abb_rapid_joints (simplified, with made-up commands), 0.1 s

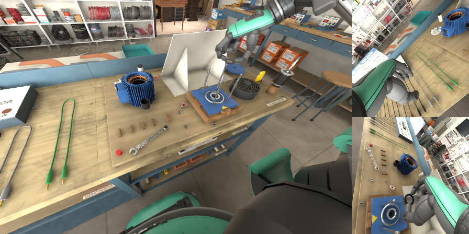R joints 105 94 -71 109 118 -80 -35, 415 -367 242, 7 -2 -100, 60 80 3, 15, tips 18 26 107, 18 66 108, 6 45 65, -10 42 57, -22 42 52. L joints 96 97 -51 129 99 -85 25, 378 325 275, 0 0 -100, -98 18 0, 40, tips 15 -19 124, 21 -74 126, 4 -75 125, -12 -75 122, -27 -77 109. Torso joints 230. Base. Head -25 43. Camera 135 -35 415, 56 -31 -77, -41 -91 6
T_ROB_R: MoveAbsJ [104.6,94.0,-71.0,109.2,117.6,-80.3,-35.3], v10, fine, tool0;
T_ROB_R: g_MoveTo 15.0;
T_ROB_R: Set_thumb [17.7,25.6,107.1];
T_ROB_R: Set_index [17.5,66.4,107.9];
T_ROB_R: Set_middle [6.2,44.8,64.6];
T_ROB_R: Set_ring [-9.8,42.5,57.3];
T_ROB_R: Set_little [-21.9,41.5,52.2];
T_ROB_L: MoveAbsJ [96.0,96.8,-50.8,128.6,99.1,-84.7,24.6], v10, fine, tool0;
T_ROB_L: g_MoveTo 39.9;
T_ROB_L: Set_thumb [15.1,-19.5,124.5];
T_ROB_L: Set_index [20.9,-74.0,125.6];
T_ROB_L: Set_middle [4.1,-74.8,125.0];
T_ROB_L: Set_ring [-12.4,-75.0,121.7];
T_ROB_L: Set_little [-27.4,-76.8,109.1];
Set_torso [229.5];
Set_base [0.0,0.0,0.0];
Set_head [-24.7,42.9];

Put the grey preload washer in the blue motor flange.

T_ROB_R: MoveAbsJ [103.4,91.0,-71.7,103.6,120.8,-83.3,-47.2], v300, fine, tool0;
T_ROB_R: g_MoveTo 0.0;
T_ROB_R: Set_thumb [17.1,29.6,105.6];
T_ROB_R: Set_index [18.3,61.2,105.9];
T_ROB_R: Set_middle [6.2,44.9,64.6];
T_ROB_R: Set_ring [-9.8,42.6,57.1];
T_ROB_R: Set_little [-21.3,40.7,52.9];
T_ROB_L: g_MoveTo 40.0;
T_ROB_L: Set_thumb [15.2,-19.2,124.5];
T_ROB_L: Set_index [20.9,-74.1,125.7];
T_ROB_L: Set_ring [-12.4,-74.8,121.7];
Set_base [0.0,-0.1,0.0];
